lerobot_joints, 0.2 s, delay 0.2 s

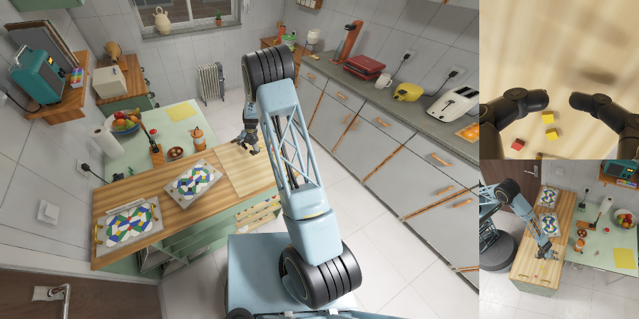R joints -17 49 -11 98 15 35 -45, 745 113 64, 0 0 -100, 74 67 0, 23, tips 0 -24 158, 30 124 157, 0 22 160, -30 124 157. Torso joints 623. Base. Camera 14 201 908, 62 -3 -79, -4 -100 0
{"j1.pos": -17.4, "j2.pos": 49.3, "j3.pos": -11.2, "j4.pos": 97.7, "j5.pos": 15.5, "j6.pos": 34.5, "j7.pos": -44.8, "grip.pos": 15, "thumb_x.pos": 0.0, "thumb_y.pos": -24.1, "thumb_z.pos": 158.4, "index_x.pos": 30.3, "index_y.pos": 124.4, "index_z.pos": 156.9, "middle_x.pos": 0.0, "middle_y.pos": 21.9, "middle_z.pos": 160.4, "ring_x.pos": -30.3, "ring_y.pos": 124.5, "ring_z.pos": 157.0, "t1.pos": 623.2, "forward.pos": 0.0, "left.pos": 0.0, "turn_left.pos": 0.0}

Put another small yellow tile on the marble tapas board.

{"j1.pos": -9.7, "j2.pos": 53.0, "j3.pos": -8.2, "j4.pos": 92.7, "j5.pos": 11.9, "j6.pos": 34.7, "j7.pos": -55.6, "grip.pos": 15, "thumb_x.pos": 0.0, "thumb_y.pos": -24.2, "thumb_z.pos": 158.3, "index_x.pos": 30.3, "index_y.pos": 124.5, "index_z.pos": 156.8, "middle_x.pos": 0.0, "middle_y.pos": 22.0, "middle_z.pos": 160.3, "ring_x.pos": -30.3, "ring_y.pos": 124.1, "ring_z.pos": 157.4, "t1.pos": 623.3, "forward.pos": 0.1, "left.pos": 0.0, "turn_left.pos": 0.0}
